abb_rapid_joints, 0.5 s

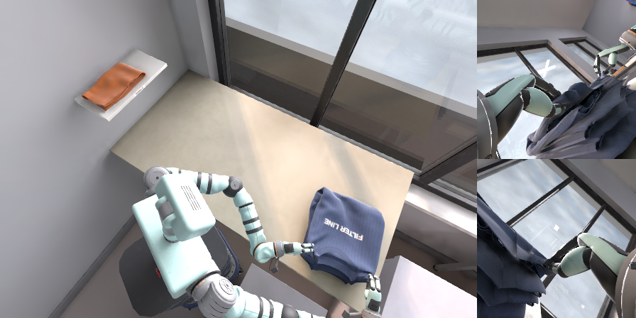R joints 42 43 42 47 134 -96 -55, 613 -505 97, 69 52 -50, 40 30 87, 0, tips 12 33 104, 15 44 105, 4 44 104. L joints 95 -8 -91 74 6 -95 136, 488 -298 102, 77 -39 -50, -45 23 -86, 1, tips 14 -33 104, 19 -46 105, 3 -48 105. Torso joints 160. Base. Camera 205 -256 1151, 22 40 -89, 84 -55 -3
T_ROB_R: MoveAbsJ [42.5,42.9,42.0,47.4,134.2,-95.7,-55.2], vmax, fine, tool0;
T_ROB_R: g_MoveTo 0.0;
T_ROB_R: Set_thumb [12.1,33.4,103.6];
T_ROB_R: Set_index [15.3,43.9,105.0];
T_ROB_R: Set_middle [3.8,44.3,104.3];
T_ROB_L: MoveAbsJ [94.6,-8.4,-91.1,73.6,6.0,-94.7,136.4], vmax, fine, tool0;
T_ROB_L: g_MoveTo 1.3;
T_ROB_L: Set_thumb [13.5,-33.3,104.0];
T_ROB_L: Set_index [18.8,-46.4,104.9];
T_ROB_L: Set_middle [3.2,-47.9,105.2];
Set_torso [160.4];
Set_base [0.0,0.0,0.0];

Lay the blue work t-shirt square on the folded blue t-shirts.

T_ROB_R: MoveAbsJ [41.7,42.3,42.6,47.0,134.3,-95.8,-56.3], vmax, fine, tool0;
T_ROB_R: Set_thumb [14.0,47.0,98.7];
T_ROB_R: Set_index [16.3,33.4,100.6];
T_ROB_R: Set_middle [3.9,41.0,102.5];
T_ROB_L: MoveAbsJ [94.0,-9.0,-91.5,72.8,5.5,-94.6,136.7], vmax, fine, tool0;
T_ROB_L: g_MoveTo 0.0;
T_ROB_L: Set_thumb [14.0,-47.6,98.3];
T_ROB_L: Set_index [17.4,-36.5,100.8];
T_ROB_L: Set_middle [3.5,-43.3,103.1];
